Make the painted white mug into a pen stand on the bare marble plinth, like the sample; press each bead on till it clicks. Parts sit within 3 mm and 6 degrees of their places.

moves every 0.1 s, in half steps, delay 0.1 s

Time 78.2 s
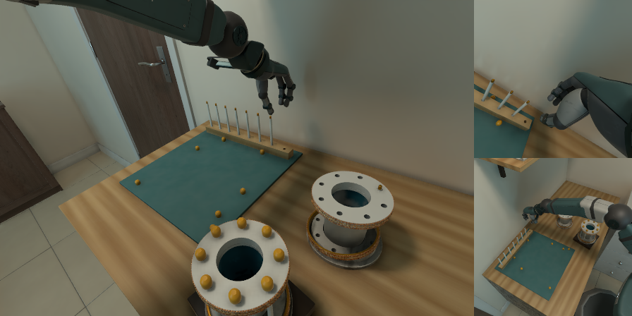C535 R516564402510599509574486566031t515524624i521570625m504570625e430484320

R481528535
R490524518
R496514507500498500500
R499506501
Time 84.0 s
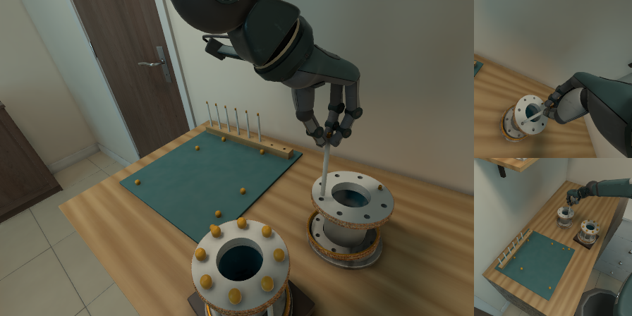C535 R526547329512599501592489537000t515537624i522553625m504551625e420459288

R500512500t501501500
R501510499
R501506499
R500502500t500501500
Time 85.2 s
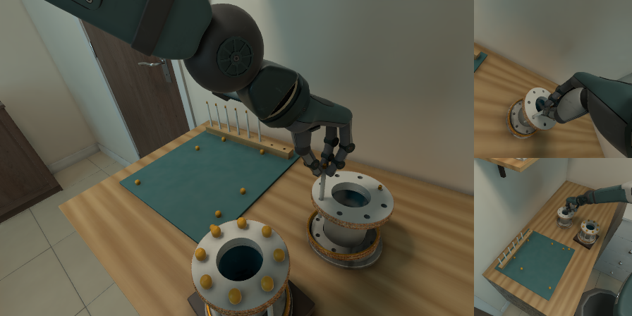C535 R526562329512599500592489537000t516537624i522553625m504551625e425463290

R499536499
R499524499t499501500
R500516500
R500512500
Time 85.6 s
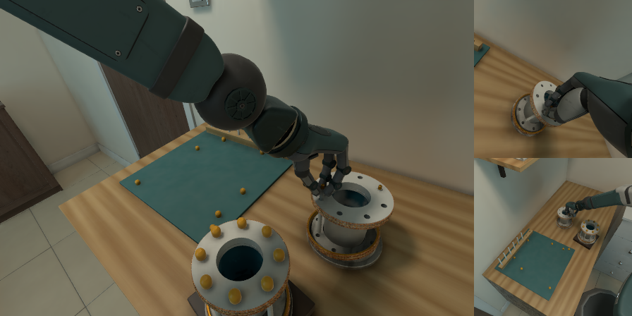C535 R526571328512599500592489537000t515537624i522553625m504551625e429467291

R500510500
R500508500
R500504497501502499500
R499502496504504499500
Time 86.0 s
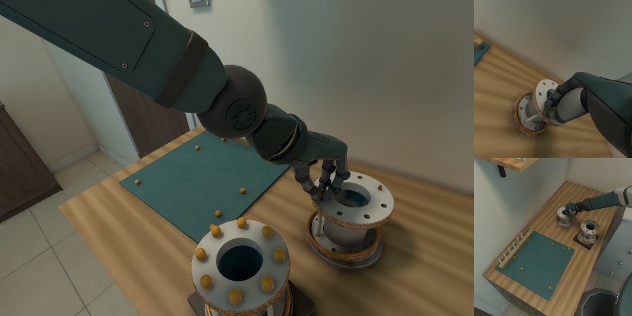C535 R526573328512599500592489537000t515537624i522553625m504551625e430468292

hold
hold
hold
Rt500501500
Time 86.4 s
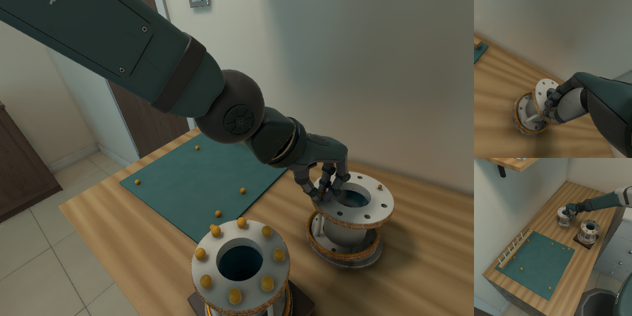C535 R526573328512599502593488535000t515537624i522553625m504551625e430467292

R500498500t501500500
Rt500498500i500502500m500502500
Rt500495500i500505500m500505500
Rt500490500i500511500m500513500
Rt500494500m500512500
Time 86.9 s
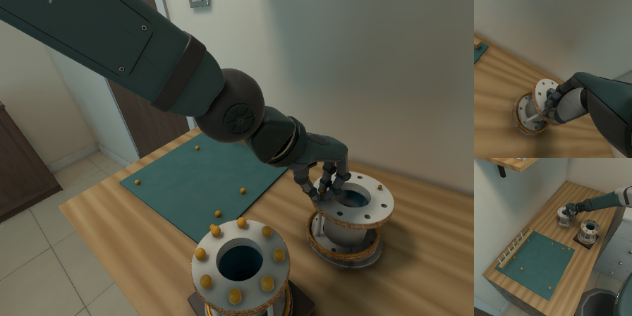C535 R526573328512599502593488535004t515535624i522555625m504553625e430467292

hold
hold
hold
R500498500
R500496500
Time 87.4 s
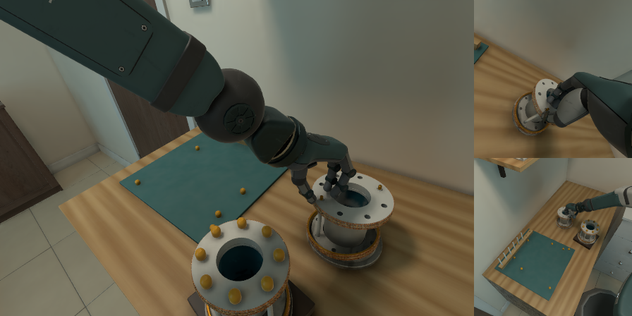C535 R526573328512599502593488535021t515529624i522565625m504565625e430467292

R500496500
hold
R500498500
hold
hold
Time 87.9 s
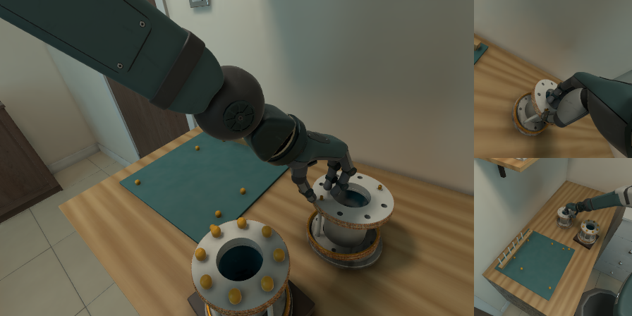C535 R526572328512599502593488535021t515529624i522565625m504565625e430467291

hold
R500480503t500495500i500505500m500505500
R497460514500498500500
R488454542500492500500
R480464572500486500500
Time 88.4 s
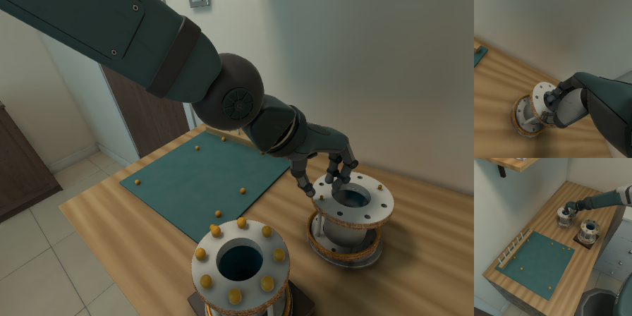C535 R525568329512599502593488536028t515526624i522568625m504569625e428465291

R478476593500484500500
R475488604501482499500
R472496610503482500500
R470498611503482500500
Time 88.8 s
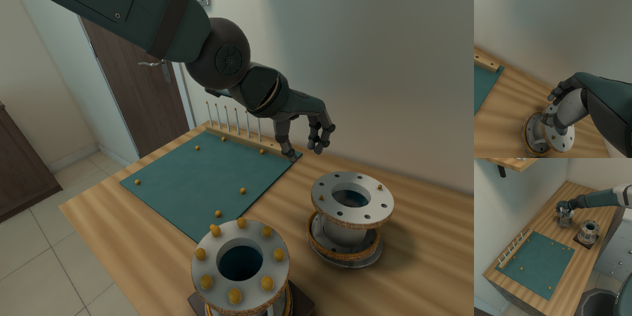C535 R521562347512599503588488546030t515524624i522569625m504570625e425465297

R470500611503482500500
R470500611503484500500
R470500611503484500500
R470500611501484499500
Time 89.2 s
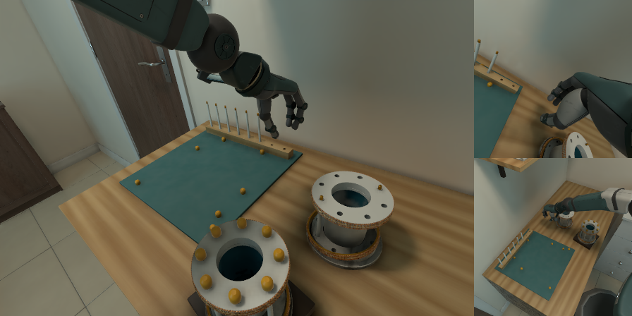C535 R515562374511599506580487558031t515524624i522569625m504570625e425471308

R470498611501484499500
R470500611501484501500
R470504608503486500500
R472510601503488500500
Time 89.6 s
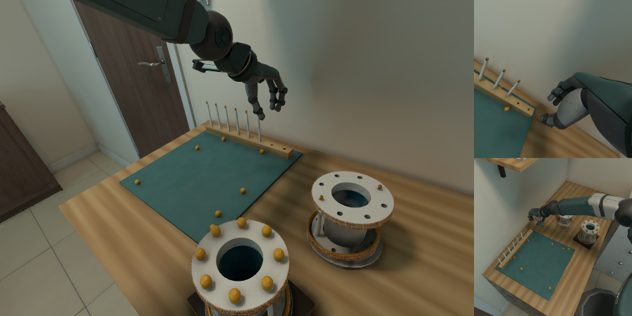C535 R510562398510599508573487567031t515524624i522569625m504570625e426479319

R477518586503490500500
R483526566501492499500
R488528539501494499500
R492524518
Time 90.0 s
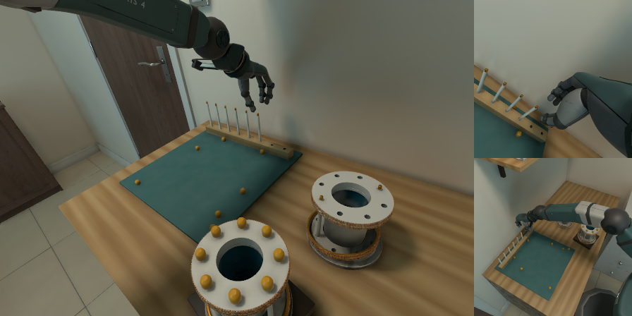C535 R506566413510599510568486572031t515524624i522569625m504570625e427486325

R496514507
R500508503
hold
hold
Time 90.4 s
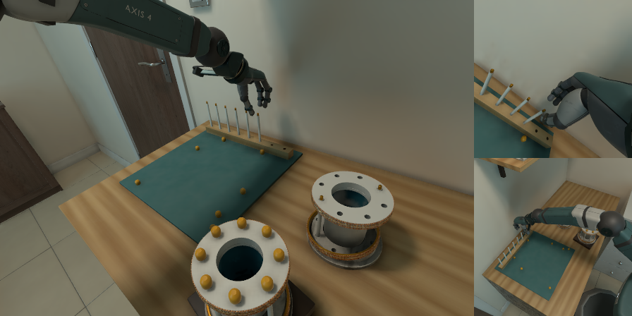C535 R505570416510599510567486572031t515524624i522569625m504570625e427489327

hold
hold
R499514501t500506500i500496500m500496500
R497528503
R497530503t500506500i500496500m500496500
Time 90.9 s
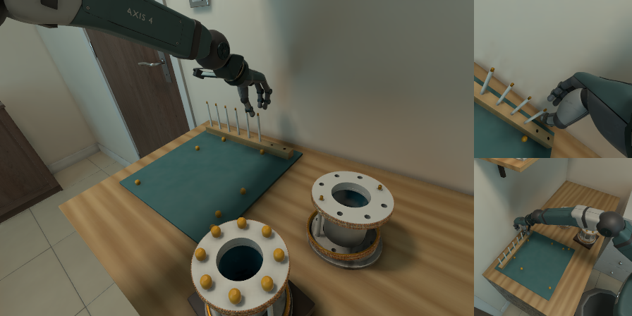C535 R505573416510599510567486572024t515528624i522567625m504567625e428490328

R499522501t500505500i500496500m500496500
R499512499t500504500i500496500m500496500
Rt500504500i500496500m500495500
Rt500504500i500496500m500495500
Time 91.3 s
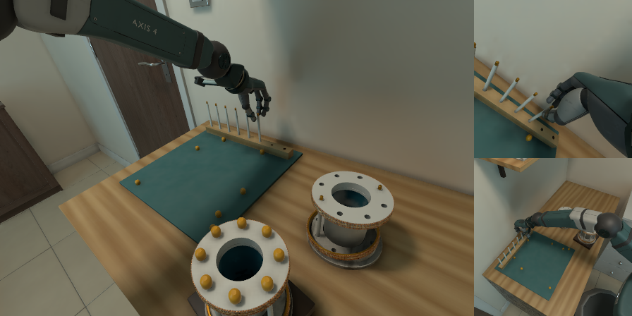C535 R505576416510599510567486572013t515533624i522562625m504562625e428491328

Rt500504500i500496500m500495500
Rt500504500i500496500m500495500
Rt500505500i500496500m500495500
Rt500505500i500495500m500495500
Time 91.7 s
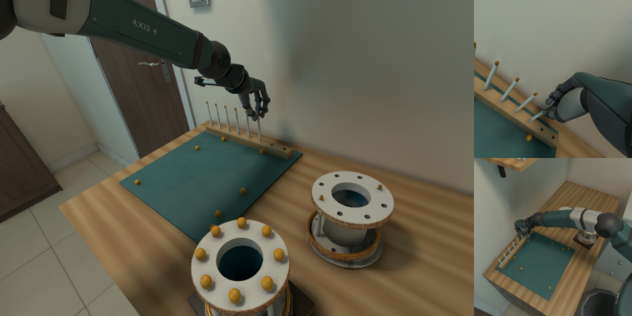C535 R505576416510599510567486572003t515538625i522557625m504555625e428491328

Rt500505500i500495500m500495500
Rt500502500i499499500m500499500
Rt500502499
hold
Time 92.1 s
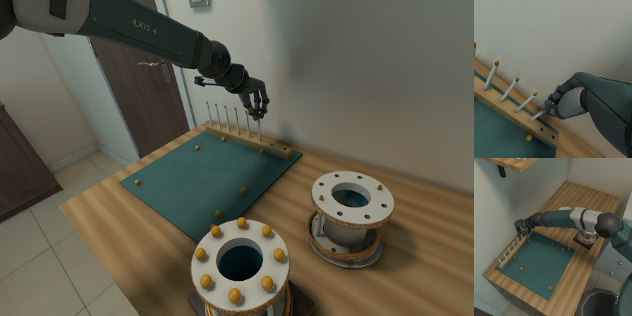C535 R505576416510599510567486572000t515540625i521555626m504553626e428491328

R500496500
R500478500i500499499
R501458499
R504446490500502500500
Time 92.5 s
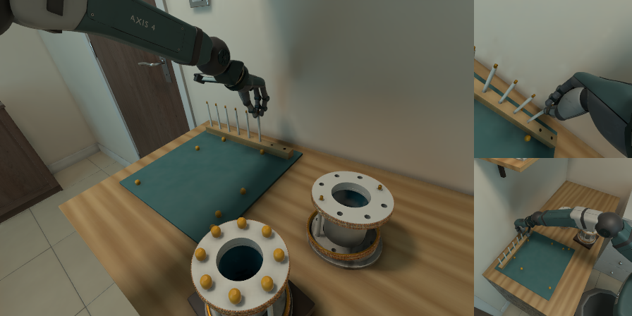C535 R505571416510599510567486572000t515541624i521556625m504553626e427489328

R508442476500504500500
R518442450500508500500
R529444423500512500500
R535454406499514501500
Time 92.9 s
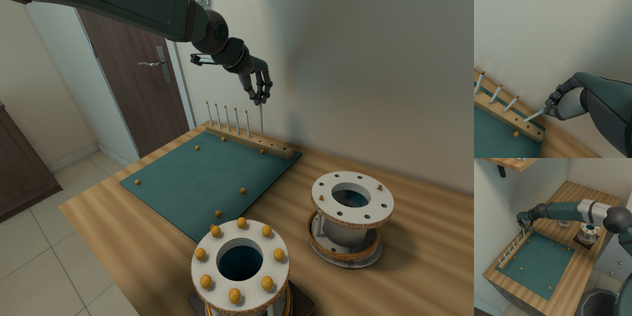C535 R508559406510599510571485568000t515541624i521556625m504553626e425480320

R535462400499514501500
R537468399499516501500
R538468398500516500500
R539470396500516500500
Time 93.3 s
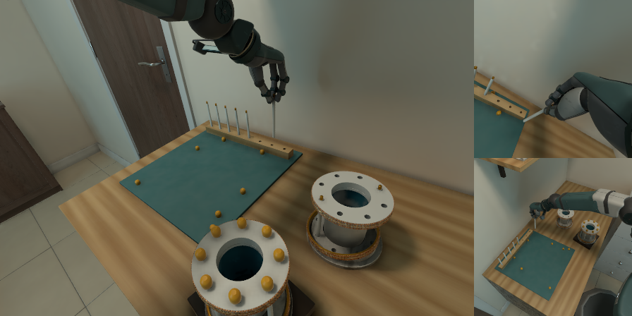C535 R514552387511599509578486561000t515541624i521556625m504553626e424472312

R539470396499516501500
R539470396499516501500
R539470396500516500500
R539468396500518500500
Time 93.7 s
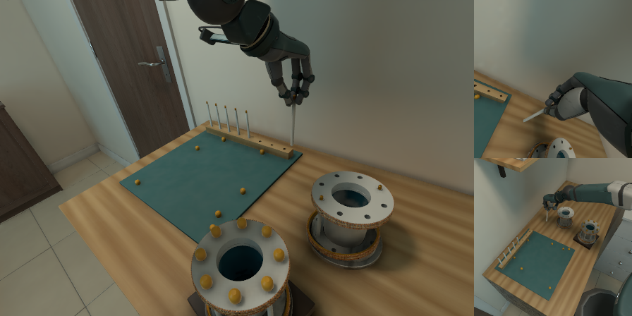C535 R522546365512599507585486551000t515541624i521556625m504553626e423466302

R538470398500518500500
R538474398500518500500
R536480402499516501500
R532494415499514501500
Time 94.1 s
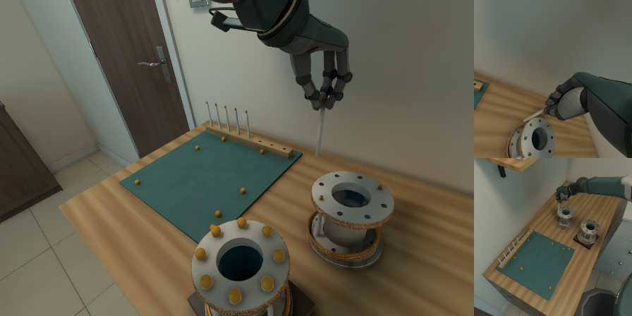C535 R530539341513599506592486538000t515541624i521556625m504553626e422461292

R527506433499512499500
R518516455
R509520475500504500500
R503516492
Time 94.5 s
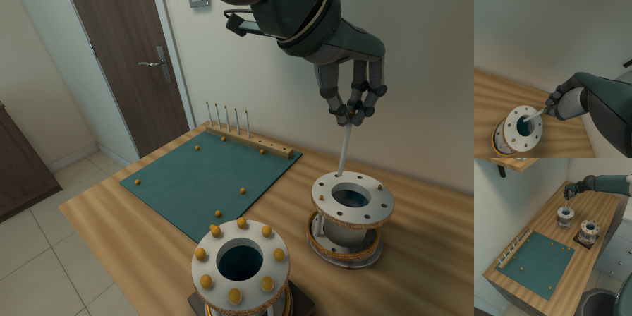C535 R534541331513599505594486532000t515541624i521556625m504553626e423462289

hold
hold
R500500497
hold
R500500500
